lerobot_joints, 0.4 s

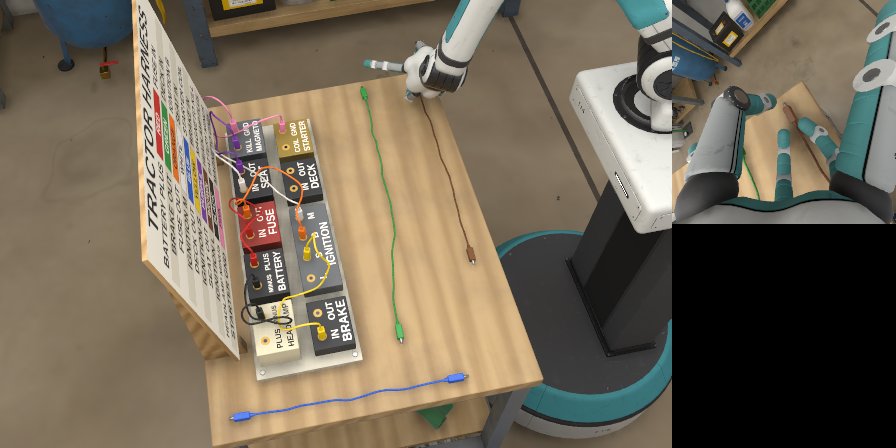R joints 26 34 130 -97 40 -23, 396 -340 48, -2 -70 -71, 3 71 -70, 40, tips 0 -28 147, 113 -37 129, 16 22 146, -16 22 146, -112 -36 130. Torso joints 745. Base. Camera 731 747 1171, -6 -55 -84, -98 18 -5
{"j1.pos": 25.6, "j2.pos": 33.7, "j3.pos": 130.1, "j4.pos": -96.5, "j5.pos": 40.4, "j6.pos": -23.0, "grip.pos": 25, "thumb_x.pos": 0.0, "thumb_y.pos": -28.2, "thumb_z.pos": 146.6, "index_x.pos": 112.9, "index_y.pos": -36.9, "index_z.pos": 129.0, "middle_x.pos": 16.0, "middle_y.pos": 22.4, "middle_z.pos": 146.3, "ring_x.pos": -16.4, "ring_y.pos": 22.5, "ring_z.pos": 146.2, "little_x.pos": -112.5, "little_y.pos": -36.2, "little_z.pos": 129.5, "t1.pos": 745.1, "forward.pos": 0.0, "left.pos": 0.0, "turn_left.pos": 0.0}

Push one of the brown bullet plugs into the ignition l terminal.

{"j1.pos": 27.6, "j2.pos": 36.9, "j3.pos": 128.9, "j4.pos": -102.7, "j5.pos": 39.6, "j6.pos": -19.8, "grip.pos": 25, "thumb_x.pos": 0.0, "thumb_y.pos": -28.3, "thumb_z.pos": 146.0, "index_x.pos": 113.0, "index_y.pos": -37.0, "index_z.pos": 129.2, "middle_x.pos": 16.1, "middle_y.pos": 22.7, "middle_z.pos": 146.4, "ring_x.pos": -16.6, "ring_y.pos": 22.8, "ring_z.pos": 146.4, "little_x.pos": -112.7, "little_y.pos": -36.3, "little_z.pos": 129.3, "t1.pos": 745.1, "forward.pos": 0.0, "left.pos": 0.0, "turn_left.pos": 0.0}
